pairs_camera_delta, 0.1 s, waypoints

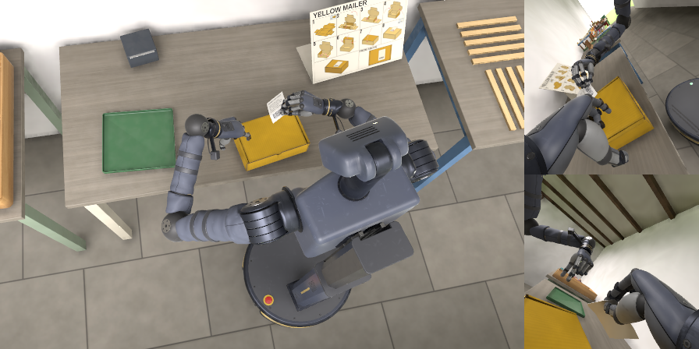R 80 -223 1529, -90 16 41, -44 -30 -84, 0, tips 15 40 124, 20 51 125, 4 52 124, -12 51 120, -27 49 109. L -91 -111 1494, 2 32 95, -93 36 -10, 53, tips 15 0 124, 15 -93 125, 6 -44 74, -10 -40 66, -21 -39 60. Base. Camera 1534, 6 -35 -94

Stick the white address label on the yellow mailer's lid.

R: position x=+0 y=-1 z=+0 rotation rx=-0.3 ry=+0.5 rz=+0.3 thumb thumb_x=+1 thumb_y=+10 thumb_z=-4 index index_x=+0 index_y=-9 index_z=-3 middle middle_x=+0 middle_y=-1 middle_z=-1 ring ring_x=+0 ring_y=-1 ring_z=+0 little little_x=+0 little_y=+0 little_z=+0 | L: position x=+0 y=+1 z=-1 rotation rx=-0.4 ry=+0.0 rz=-0.1 grip=-1 thumb thumb_x=+0 thumb_y=+0 thumb_z=+0 index index_x=+0 index_y=+0 index_z=+0 middle middle_x=+0 middle_y=+0 middle_z=+0 little little_x=+0 little_y=+0 little_z=+0
